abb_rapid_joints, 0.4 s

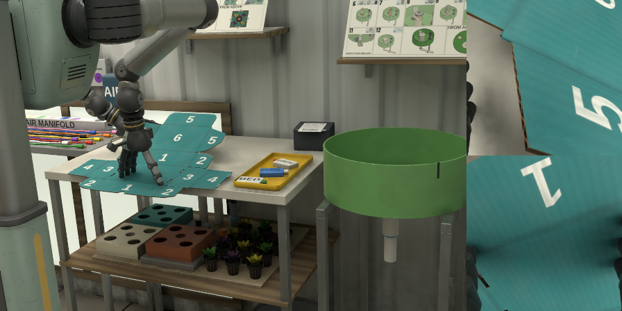R joints 91 5 -125 105 -58 -12 114, 414 -15 838, 9 -1 -100, 28 96 1, 126, tips 0 -75 146, 23 75 146, 0 75 146, -23 76 146. L joints 58 34 -79 55 -36 29 120, 686 121 862, 27 -78 -56, -96 -24 -12, 126, tips 0 75 145, 23 -74 147, 0 -74 147, -23 -74 147. Torso joints 801. Base. Camera -975 -1035 1371, 85 44 -28, 44 -89 -6
T_ROB_R: MoveAbsJ [91.4,5.1,-124.6,105.2,-57.6,-12.3,114.1], vmax, fine, tool0;
T_ROB_R: g_MoveTo 126.1;
T_ROB_R: Set_thumb [0.0,-74.8,146.0];
T_ROB_R: Set_index [23.0,75.1,146.2];
T_ROB_R: Set_middle [0.0,75.2,146.2];
T_ROB_R: Set_ring [-23.0,75.5,145.8];
T_ROB_L: MoveAbsJ [58.5,33.8,-78.6,55.4,-36.4,28.9,120.1], vmax, fine, tool0;
T_ROB_L: g_MoveTo 126.1;
T_ROB_L: Set_thumb [0.0,75.5,145.0];
T_ROB_L: Set_index [23.0,-74.1,146.5];
T_ROB_L: Set_middle [0.0,-74.1,146.5];
T_ROB_L: Set_ring [-23.0,-74.1,146.5];
Set_torso [801.3];
Set_base [0.0,0.0,0.0];

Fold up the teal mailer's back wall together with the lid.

T_ROB_R: MoveAbsJ [89.9,2.3,-124.3,96.5,-60.1,-1.6,109.6], vmax, fine, tool0;
T_ROB_R: Set_thumb [0.0,-73.2,145.5];
T_ROB_R: Set_index [23.0,73.1,147.2];
T_ROB_R: Set_middle [0.0,73.8,146.6];
T_ROB_R: Set_ring [-23.0,71.6,148.0];
T_ROB_L: MoveAbsJ [62.5,36.3,-81.0,61.4,-42.3,29.2,127.4], vmax, fine, tool0;
T_ROB_L: Set_thumb [0.0,75.7,144.9];
Set_torso [799.7];
Set_base [0.0,0.1,0.0];
